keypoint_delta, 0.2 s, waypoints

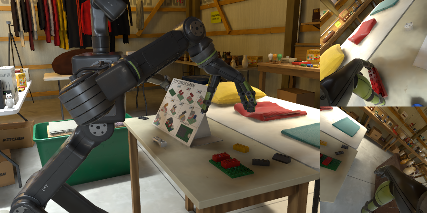R 172 185 744, 0 100 0, 99 0 10, 96, tips 15 -12 123, 21 106 124, 4 106 125, -13 107 122, -28 104 102. L 130 467 1822, 1 100 0, -100 1 4, 93, tips 15 7 124, 23 -102 125, 6 -100 125, -10 -40 66, -21 -39 59. Base. Camera 496, -1 23 97, 100 3 0

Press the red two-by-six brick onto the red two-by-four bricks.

R500500500 L500468500517501499481501501t501461500i499517503m500521499r500500497l501500497 B500500500
